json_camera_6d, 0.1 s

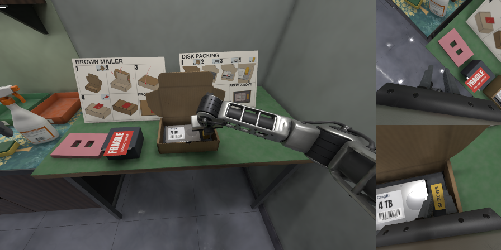R 74 19 579, 7 31 95, 99 -12 -3, 25. L -444 23 313, -21 51 83, 80 -40 45, 26. Base. Camera 461, 0 -74 -68
{"right": {"position": [0.074, 0.019, 0.579], "rotation": [-0.109, -0.942, 0.317, 0.992, -0.125, -0.031], "gripper": 0.025}, "left": {"position": [-0.444, 0.023, 0.313], "rotation": [-0.566, -0.758, 0.324, 0.798, -0.403, 0.448], "gripper": 0.026}, "base": [0.000, 0.000, 0.000]}

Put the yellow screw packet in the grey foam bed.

{"right": {"position": [0.078, 0.023, 0.585], "rotation": [-0.081, -0.923, 0.376, 0.997, -0.073, 0.036], "gripper": 0.014}, "left": {"position": [-0.443, 0.023, 0.313], "rotation": [-0.565, -0.758, 0.324, 0.798, -0.403, 0.448], "gripper": 0.026}, "base": [0.000, 0.000, 0.000]}
